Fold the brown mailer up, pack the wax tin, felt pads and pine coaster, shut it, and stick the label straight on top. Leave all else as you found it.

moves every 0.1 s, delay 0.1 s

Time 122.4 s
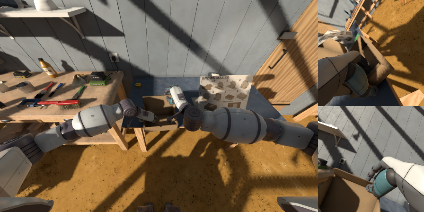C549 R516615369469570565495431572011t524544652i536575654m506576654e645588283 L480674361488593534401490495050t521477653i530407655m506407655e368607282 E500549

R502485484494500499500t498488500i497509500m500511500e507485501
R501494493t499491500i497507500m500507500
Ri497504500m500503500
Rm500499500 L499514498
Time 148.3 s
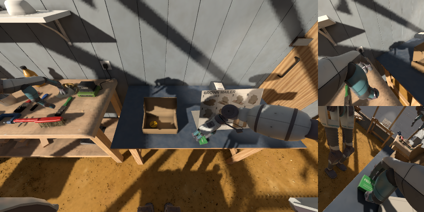C549 R576675327500600500402500480046t521524653i530590654m506591654e664567262 L371598346528596509482514403069t522487654i530398655m506397655e332517209 E500549

R500495500i500489498
R500488500e502492498
R500480500e504488496
R500474500
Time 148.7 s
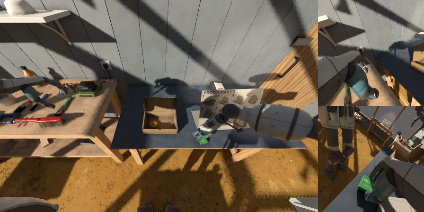C549 R576673327500600500402500480045t521525653i530589655m506590654e664566261 L371598346528596509482514403069t522487654i530398655m506397655e332517209 E500549

R500469499
R500466500
R500478500
hold
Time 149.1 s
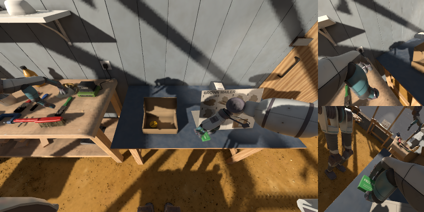C549 R576659328500600500402500480045t521524653i530589655m506590654e666561258 L371598346528596509482514403069t522487654i530398655m506397655e332517209 E500549

hold
hold
hold
hold
